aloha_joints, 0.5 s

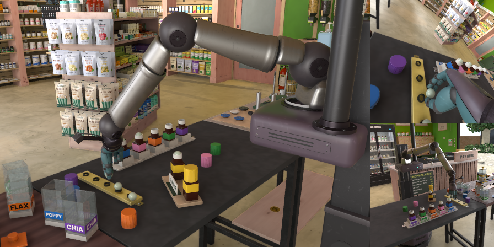R joints -41 77 -16 68 -41 31 107, 631 236 48, 0 0 -100, 83 -56 0, 21, tips 15 29 124, 24 64 125, 6 65 124, -10 41 60, -21 40 54. Torso joints 833. Base. Camera -285 916 582, 62 -73 -30, -76 -65 0
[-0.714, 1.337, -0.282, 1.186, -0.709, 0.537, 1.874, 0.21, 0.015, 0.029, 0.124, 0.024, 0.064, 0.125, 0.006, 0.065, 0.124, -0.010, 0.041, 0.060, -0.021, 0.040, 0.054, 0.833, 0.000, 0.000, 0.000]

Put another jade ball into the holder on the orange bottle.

[-0.498, 1.145, -0.307, 1.400, -0.858, 0.258, 1.651, 0.06, 0.015, 0.032, 0.123, 0.024, 0.061, 0.124, 0.006, 0.064, 0.124, -0.010, 0.041, 0.060, -0.021, 0.040, 0.055, 0.833, 0.000, 0.000, 0.000]
